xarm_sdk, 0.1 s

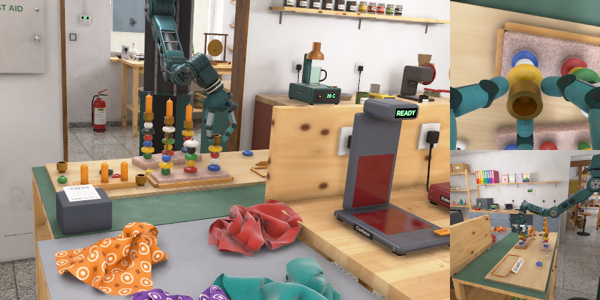R 548 300 153, 0 -1 -100, 17 -98 1, 38, tips 0 -27 153, 23 14 153, -24 14 153. Base. Camera 2102 447 525, -96 -7 -26, -9 99 6
arm.set_servo_cartesian([547.6, 300.3, 153.0, 179.6, 0.2, 10.0])
arm.set_gripper_position(218)
arm.move_thumb(0.0, -27.4, 152.8)
arm.move_index(23.5, 13.5, 152.6)
arm.move_middle(-23.6, 13.6, 152.8)
base.move(0.0, 0.0, 0.0)

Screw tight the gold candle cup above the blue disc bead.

arm.set_servo_cartesian([548.3, 301.2, 153.9, 180.1, 0.3, 37.0])
arm.set_gripper_position(182)
arm.move_thumb(0.0, -22.4, 152.8)
arm.move_index(19.4, 11.5, 152.6)
arm.move_middle(-19.6, 11.6, 152.8)
